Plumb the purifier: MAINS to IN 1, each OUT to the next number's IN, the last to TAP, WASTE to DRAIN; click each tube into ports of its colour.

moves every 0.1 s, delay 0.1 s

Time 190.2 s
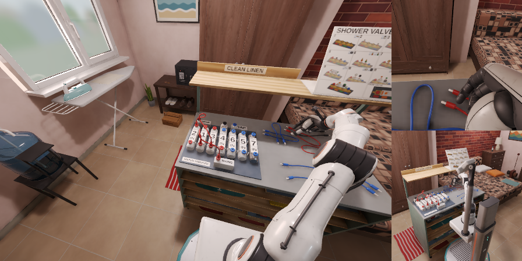C544 R671659417460590520562510578044t521521674i522611675m508562606r486557594l470555585e604582304 E514543

R501509511t500497501
R501507507t500501499
R500501504t500501499
hold
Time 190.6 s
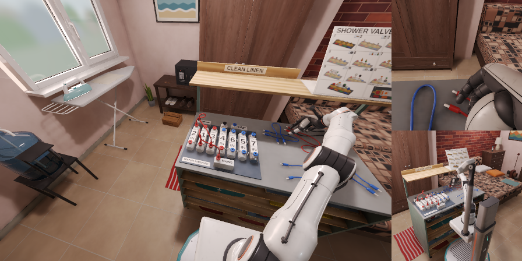C544 R672663421458589517560513579044t522521674i521611676m508562606r486557594l470555585e608597309 E514543

Rt499500500
R499499499t500499500
R499500499
R499502500t499500500
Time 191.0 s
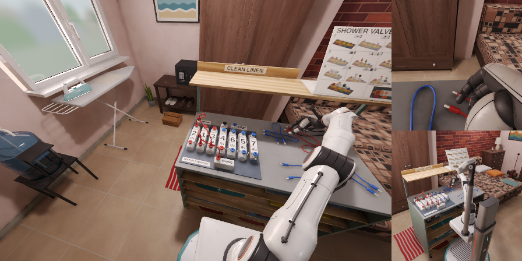C544 R672663421458589517560513579044t521521674i521611676m508562606r486557594l470555585e608596309 E514543

R499504500500499500500
R499506500
R500505499
R499502499
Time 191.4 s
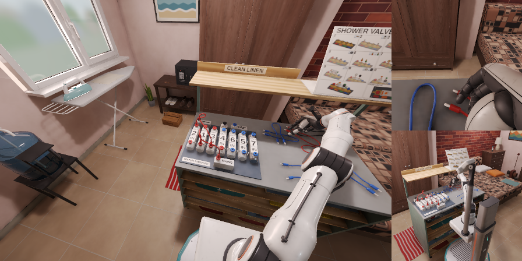C544 R672666421458589517559513580044t520521674i521611676m508562606r486557594l470555585e608598310 E514543

hold
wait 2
R499500499
R499502499
R499504499
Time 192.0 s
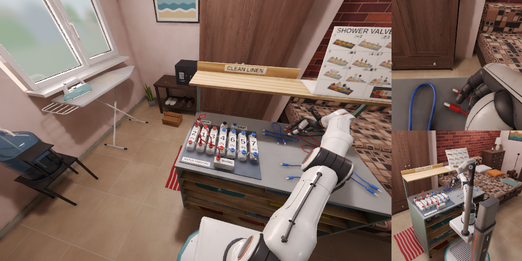C544 R672666421458589517559513580044t520521674i521611676m508562606r486557594l470555585e608599310 E514543

R499504499
R499504499
R499503500
R499503500
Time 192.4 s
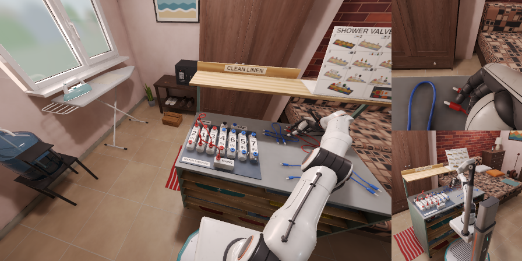C544 R672668421458589517559513580044t520521674i521611676m508562606r486557594l470555585e608599310 E514543

R498498499
R498498498i500502500
hold
hold
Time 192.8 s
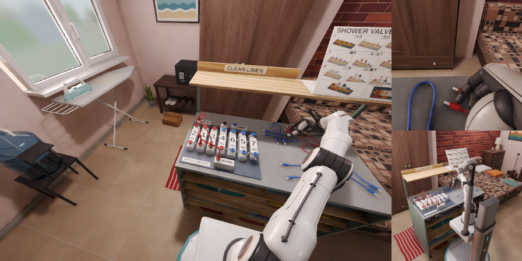C544 R672668421458589517559513580044t520521674i522611676m508562606r486557594l470555585e608599310 E514543

Rt501500500
hold
R500498501
R502498503
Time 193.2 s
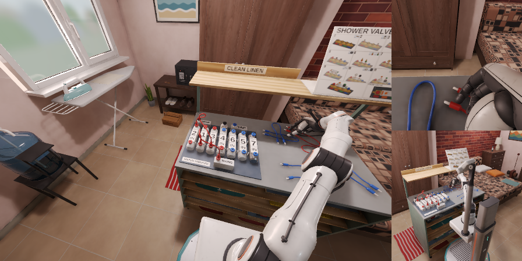C544 R672668422458589517559513580044t521521674i522612675m508562606r486557594l470555585e609600310 E514543

R504498506
R504499506
R502499504e503537503
R500499501501500500500t499500500e502521502
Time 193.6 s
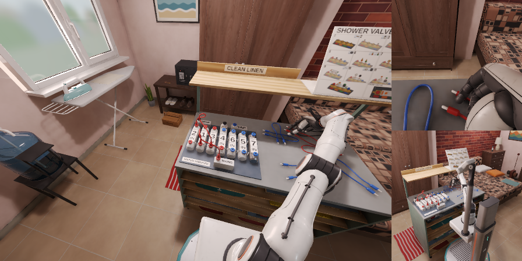C544 R674668424458589517559513579044t521521674i522612675m508562606r486557594l470555585e610610312 E514543

hold
hold
hold
hold
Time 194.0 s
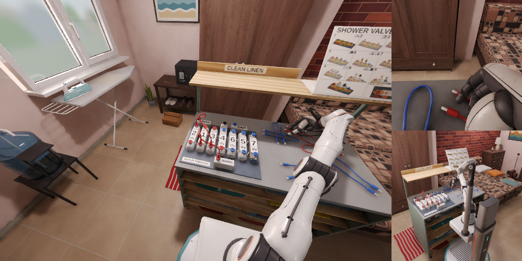C544 R674668424458589517559512580044t520521674i522612675m508562606r486557594l470555585e611615312 E514543

Rt501501499i499497495
R499498501502501499500t502505494i501491485e498476498
R499498502503502498500t502510485i502488482e493456495
R498496502503503497500t502509482i502490487
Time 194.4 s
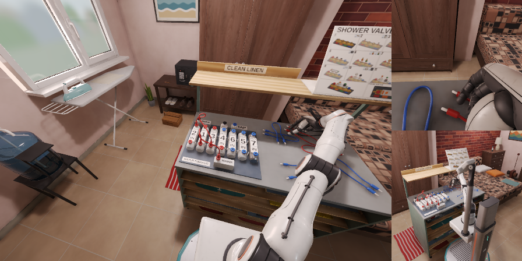C544 R674668425459589520560510579033t522527668i523602661m508562606r486557594l470555585e610606311 E514543

R499498502504503496500t502508487i502490495
R499499503504503496500t502510494i501494499
R499499503505503495500i501495500
R498499503505503495500t500506500i500496500
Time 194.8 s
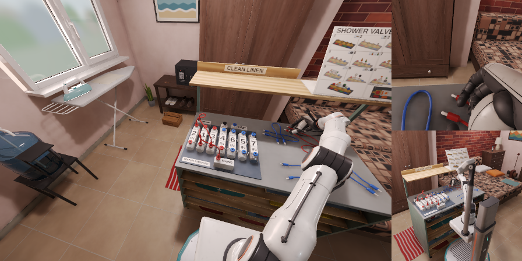C544 R674668427464590526563503577018t524538655i524593656m508562605r486557594l470555585e607597310 E514543

R499501501t500503500
R499503500t500501500
R499505499t500502500
R499504499t500499500i500498500l500500499
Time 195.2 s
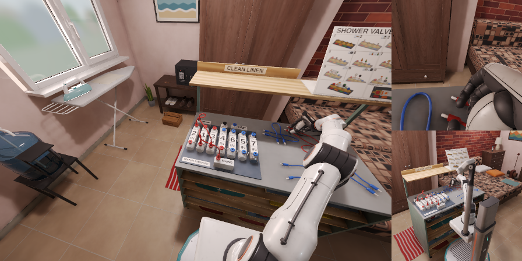C544 R674669428467590529565499576013t524542654i525591656m508562605r486557594l470555585e606592309 E514543

R500503499t500503498i501494498m500500497r500501497l500501497
R500504499t500501499i500498499m500501500r500500499l500500499
R499504499t501505498i501496498m500500498r500500498l501500499
R499503499t500500501i500502501m500500502r500500501l501500502
